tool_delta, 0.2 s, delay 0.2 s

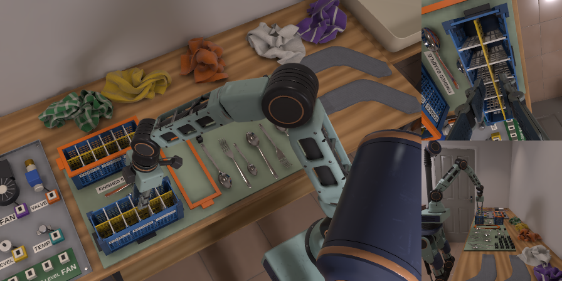R -169 1129 490, -17 98 -9, 48 0 -88, 26. Base. Camera 2134, 2 86 51, 100 -2 0

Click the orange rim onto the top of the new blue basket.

R538481488504504538563 B500500500
